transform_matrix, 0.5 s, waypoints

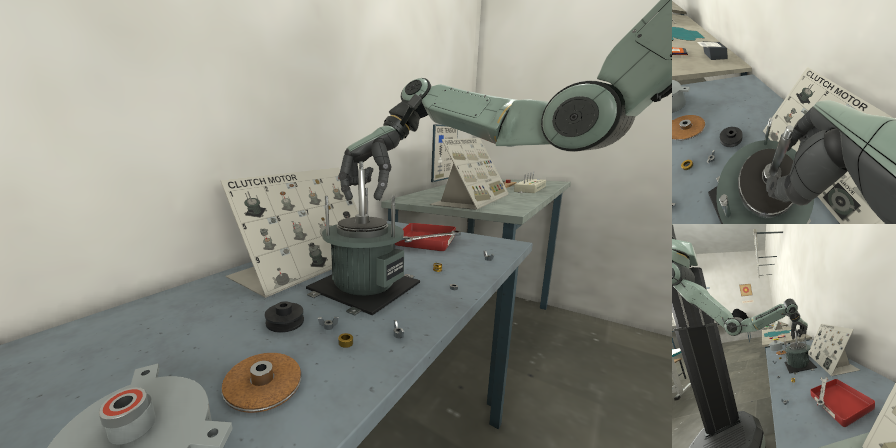R 246 617 229, -34 -8 -94, -21 98 0, 29, tips 20 23 149, 20 90 150, 8 53 90, -13 48 79. Base. Camera -434 366 337, 88 42 -24, 42 -91 -4
matrix: -0.914 -0.215 -0.345 0.246 -0.200 0.977 -0.079 0.617 0.354 -0.003 -0.935 0.229; gripper: 0.029; thumb: 0.020 0.023 0.149; index: 0.020 0.090 0.150; middle: 0.008 0.053 0.090; ring: -0.013 0.048 0.079
base: 0.000 0.000 0.000

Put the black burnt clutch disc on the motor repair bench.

matrix: -0.913 -0.213 -0.347 0.240 -0.200 0.977 -0.073 0.618 0.354 0.003 -0.935 0.183; gripper: 0.028; index: 0.020 0.089 0.150; ring: -0.013 0.049 0.079
